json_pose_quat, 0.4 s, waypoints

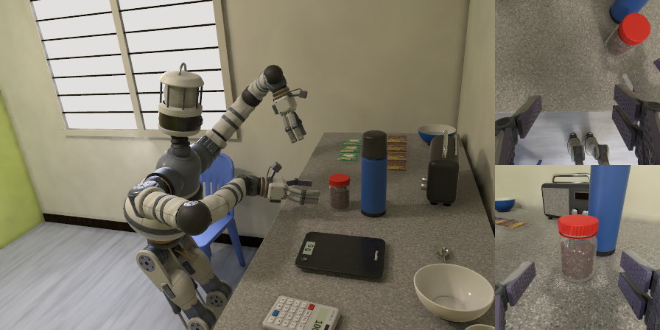R 524 -8 73, 90 39 -20, 40 -92 1, 95. L 450 164 203, 39 -10 -92, 1 -99 11, 83. Camera 786 -1147 655, -36 85 -38, 93 35 -10
{"right": {"position": [0.524, -0.008, 0.073], "rotation": [0.125, -0.758, -0.161, -0.620], "gripper": 0.095}, "left": {"position": [0.450, 0.164, 0.203], "rotation": [0.054, 0.979, 0.015, 0.196], "gripper": 0.083}}

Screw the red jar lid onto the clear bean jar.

{"right": {"position": [0.512, -0.013, 0.083], "rotation": [0.124, -0.759, -0.162, -0.619]}, "left": {"rotation": [0.053, 0.979, 0.015, 0.197]}}
